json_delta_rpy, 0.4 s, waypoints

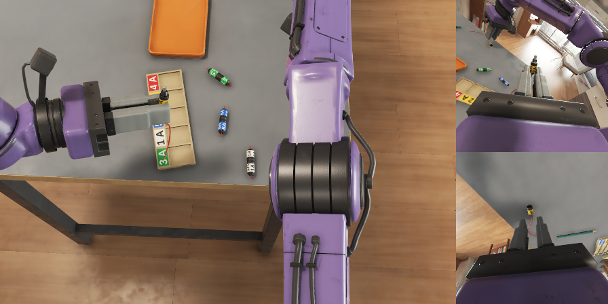R 727 -374 50, 24 -11 -96, 40 91 0, 21. L 503 -111 169, 12 -98 -15, -92 -17 36, 11. Camera 200 -170 769, 36 -4 -93, -11 -99 0

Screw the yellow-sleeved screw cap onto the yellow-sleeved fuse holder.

{"right": {"position": {"x": 0.9, "y": 0.0, "z": -32.9}, "rotation": {"roll": -0.1, "pitch": -0.2, "yaw": -0.3}}, "left": {"position": {"x": 0.0, "y": 0.1, "z": 0.0}, "grip": 0.00}}
